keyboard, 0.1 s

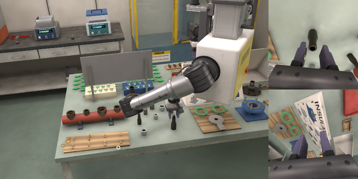R 366 707 1662, 0 100 0, 1 0 100, 34. L 184 942 1308, 0 100 0, -100 0 -9, 37. Base. Camera 1045, -3 50 87, 100 6 0

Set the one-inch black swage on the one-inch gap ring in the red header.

L> f8
